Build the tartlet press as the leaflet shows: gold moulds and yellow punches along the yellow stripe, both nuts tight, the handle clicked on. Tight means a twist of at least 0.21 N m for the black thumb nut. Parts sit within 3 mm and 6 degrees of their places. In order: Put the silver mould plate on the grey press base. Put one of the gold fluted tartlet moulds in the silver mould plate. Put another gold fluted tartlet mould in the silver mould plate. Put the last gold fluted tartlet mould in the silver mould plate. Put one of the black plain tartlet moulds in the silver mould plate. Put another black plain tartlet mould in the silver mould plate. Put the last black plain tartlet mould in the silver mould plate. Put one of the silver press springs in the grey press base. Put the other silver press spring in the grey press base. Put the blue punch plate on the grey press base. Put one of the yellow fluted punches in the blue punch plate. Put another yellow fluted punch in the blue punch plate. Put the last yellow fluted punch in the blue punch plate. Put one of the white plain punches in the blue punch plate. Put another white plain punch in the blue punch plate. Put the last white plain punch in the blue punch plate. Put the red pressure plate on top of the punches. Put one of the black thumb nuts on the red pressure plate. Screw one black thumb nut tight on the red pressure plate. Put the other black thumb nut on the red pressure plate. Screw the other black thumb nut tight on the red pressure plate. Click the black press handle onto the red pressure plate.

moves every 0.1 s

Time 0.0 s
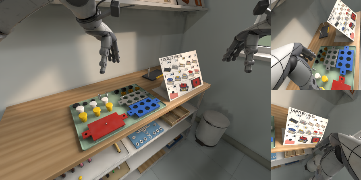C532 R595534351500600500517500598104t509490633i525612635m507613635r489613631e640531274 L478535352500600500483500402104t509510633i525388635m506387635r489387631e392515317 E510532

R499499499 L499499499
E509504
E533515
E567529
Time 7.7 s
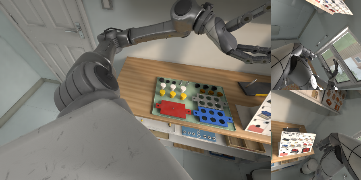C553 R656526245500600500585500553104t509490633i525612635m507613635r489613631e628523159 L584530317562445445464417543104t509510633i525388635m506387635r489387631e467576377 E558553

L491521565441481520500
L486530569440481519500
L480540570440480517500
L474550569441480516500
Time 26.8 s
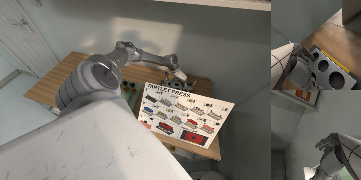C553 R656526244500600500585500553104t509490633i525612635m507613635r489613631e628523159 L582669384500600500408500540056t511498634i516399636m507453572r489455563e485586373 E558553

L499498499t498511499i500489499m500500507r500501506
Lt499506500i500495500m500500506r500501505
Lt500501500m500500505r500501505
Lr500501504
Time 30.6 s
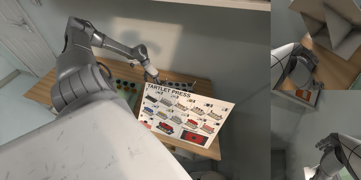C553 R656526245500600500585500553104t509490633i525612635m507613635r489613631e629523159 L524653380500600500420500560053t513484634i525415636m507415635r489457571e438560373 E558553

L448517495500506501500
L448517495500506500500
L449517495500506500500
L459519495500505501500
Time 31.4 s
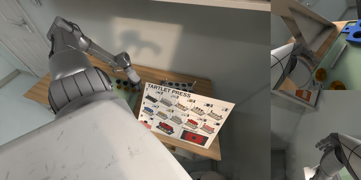C553 R656526245500600500585500553104t509490633i525612635m507613635r489613631e629523159 L498665377500600500427500569053t513484634i525415636m507415635r489456571e426558367 E558553

hold
L501505499
L501511500t500497500i500502500m500502500
L501513500t501494500i500505500m500505500
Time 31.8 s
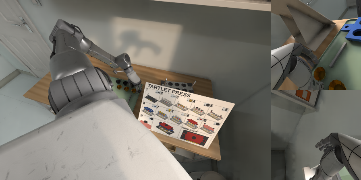C553 R656526245500600500585500553104t509490633i525612635m507613635r489613631e629523159 L498667378500600500427500569052t513484634i525415636m507415635r489456571e426561367 E558553

L501511499t501491500i500509500m500508500
L500507499t502490500i500510500m500510500
L500502498t502490500i500506500m500510500
Lt500502500m500505500
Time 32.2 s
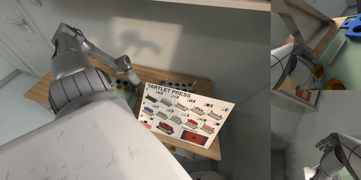C553 R656526245500600500585500553104t509490633i525612635m507613635r489613631e629523159 L498671378500600500427500569032t515473634i526425636m507427636r489456571e427564367 E558553

Lt500498499i500503499m500500499
L500496499t500495499i500504499m500500499r500500497
L502486499t501493499i500505499m500502499
L508474499t500494499r500500497
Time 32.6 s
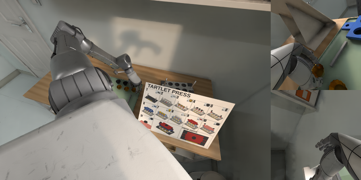C553 R656526245500600500585500553104t509490633i525612635m507613635r489613631e629523159 L499667378500600500427500569030t515473634i526427635m507428635r489456569e427562367 E558553

L522468499t500495499i499505499r500500497
L537468499500501500500t500494499i499505499r500500497
L547474499t500494499m500502500r500500497
L551480499500502500500t500493499i499506499r500499497
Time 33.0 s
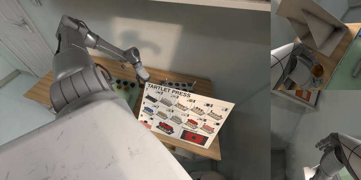C553 R656526245500600500585500553104t509490633i525612635m507613635r489613631e629523159 L513656378500600500428500569029t515473634i526427635m507428635r489456565e432558371 E558553

L553483498t500492499r500499497
L552483498t500492498
L552483498500501499500t500492498r500499498
L553484498500502499500
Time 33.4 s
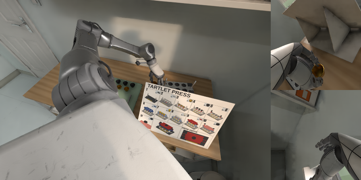C553 R656526245500600500585500553104t509490633i525612635m507613635r489613631e629523159 L538649377500600500429500571029t515473634i526427636m507429635r489455562e446563375 E558553

L553484498500502500500t500493499m500502499r500499499
L553484499t500492499i499507499m500503499r500499499
L552484499500501500500t500490498i499507498
L552484498500501499500t500489497i499508498m500503499
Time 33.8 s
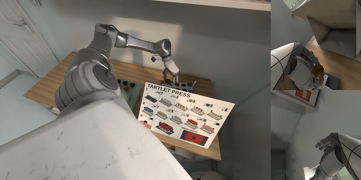C553 R656526245500600500585500553104t509490633i525612635m507613635r489613631e628523159 L557644377499600499431500572028t515473634i526427636m507429635r489454561e464568378 E558553

L552484498501502499500t500489497i499507498
L552486498t500489497
L553494499501501500500t500489498
L551505499t500489498
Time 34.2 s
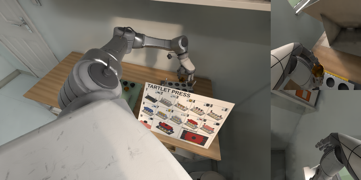C553 R656526244500600500585500553104t509490633i525612635m507613635r489613631e628523159 L582640377499600499433500574028t515472634i526427635m507429635r489454561e485571378 E558553

L541523498501501499500t500489498
L530538498501501499500t500489498
L516546499t500489498
L507545499t500492498i499506499m500502499
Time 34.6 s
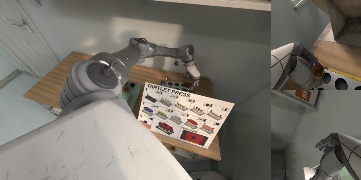C553 R655526244500600500585500553104t509490633i525612635m507613635r489613631e628523159 L593653377499600499433500575028t515472634i526427635m507429635r489454561e502580371 E558553

L500537499t500497500i500502500m500501500
L498528499t500501500i500499500m500499500
L498516500
L498507500i500499500m500499500
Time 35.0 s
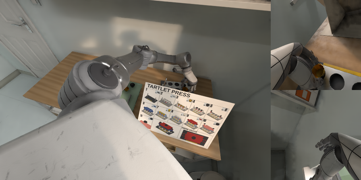C553 R655526244500600500585500553104t509490633i525612635m507613635r489613631e628523158 L594665377500600500433500575031t514474634i526426636m507428635r489454561e506588367 E558553

L498501500t500501500i500499500m500499500
Lt500503500i500497500m500497500
Lt499506499i500494499m500492500r500501503
Lt499508500i500492500m500490501r500502506
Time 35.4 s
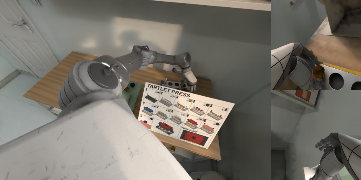C553 R656526244500600500585500553104t509490633i525612635m507613635r489613631e628523159 L594666377500600500433500574038t514477634i526422635m507424635r489454561e506588367 E558553

Lt499505500r500503507
Lm500496500r500501506
L499497499r500500504
L499488499r500500503
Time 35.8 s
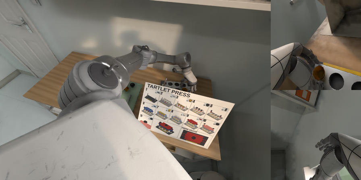C553 R656526244500600500585500553104t509490633i525612635m507613635r489613631e628523159 L594665377500600500433500574049t513482634i526417636m507417635r489456570e505588367 E558553

L499477499
L496463500
L492454499
L484450500
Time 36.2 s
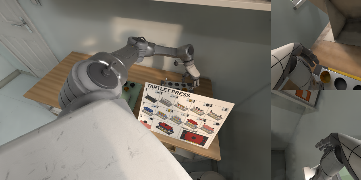C553 R655526244500600500585500553104t509490633i525612635m507613635r489613631e628523159 L592649377500600501433499574050t513482634i526416636m507416635r489457571e500580372 E558553

L474454501
L462466501499499500500
L452481502t500501500i500498500m500498500
L447496502499499500500t500502500
